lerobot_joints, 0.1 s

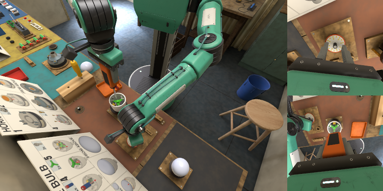R joints 102 2 -86 54 -83 100 -113, 703 40 289, 0 0 -100, -25 -97 0, 42. L joints 90 13 -111 40 106 -76 -18, 805 179 50, 1 0 -100, -70 -72 0, 40. Torso joints 593. Base. Camera 958 278 657, -52 -21 -83, -43 90 3
{"right_j1.pos": 101.8, "right_j2.pos": 1.5, "right_j3.pos": -86.3, "right_j4.pos": 53.7, "right_j5.pos": -82.9, "right_j6.pos": 99.9, "right_j7.pos": -112.6, "right_grip.pos": 38, "left_j1.pos": 89.9, "left_j2.pos": 12.7, "left_j3.pos": -110.8, "left_j4.pos": 40.5, "left_j5.pos": 105.8, "left_j6.pos": -75.9, "left_j7.pos": -18.4, "left_grip.pos": 36, "t1.pos": 592.8, "forward.pos": 0.0, "left.pos": 0.0, "turn_left.pos": 0.0}

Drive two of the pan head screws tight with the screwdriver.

{"right_j1.pos": 101.4, "right_j2.pos": 2.1, "right_j3.pos": -86.2, "right_j4.pos": 56.9, "right_j5.pos": -82.7, "right_j6.pos": 99.4, "right_j7.pos": -110.0, "right_grip.pos": 29, "left_j1.pos": 89.9, "left_j2.pos": 12.7, "left_j3.pos": -110.8, "left_j4.pos": 40.6, "left_j5.pos": 105.8, "left_j6.pos": -75.8, "left_j7.pos": -18.3, "left_grip.pos": 36, "t1.pos": 592.9, "forward.pos": 0.1, "left.pos": -0.1, "turn_left.pos": 0.0}
